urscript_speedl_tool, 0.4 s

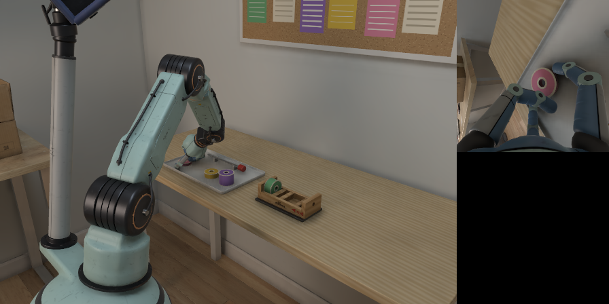R -188 595 1433, -52 63 57, 43 77 -46, 63, tips 0 28 102, 39 22 147, -39 23 146. Base. Camera 629, -1 37 93, 100 2 0

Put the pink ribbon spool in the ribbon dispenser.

speedl(in_tool([0.000, 0.005, -0.006, 0.00, 0.00, 0.00]), a=5)
rq_move(136)
set_thumb([0.000, 0.000, 0.000])
set_index([0.002, 0.004, 0.001])
set_middle([-0.003, 0.002, 0.006])
set_base([0.000, 0.000, 0.000])
